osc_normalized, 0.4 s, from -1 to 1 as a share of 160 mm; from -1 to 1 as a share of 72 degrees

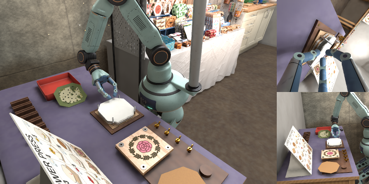R 302 19 59, 2 84 -55, 0 55 84, 18, tips 0 -17 147, 15 8 147, -14 8 147. Base. Camera 690 650 560, -56 -62 -54, -75 66 1

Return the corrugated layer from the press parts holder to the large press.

[-0.001, -0.063, 0.181, -0.204, 0.008, -0.021, 0.75, 0.000, 0.000, 0.000, 0.000, 0.000, 0.000, 0.000, 0.000, 0.000, 0.000, 0.000, 0.000]
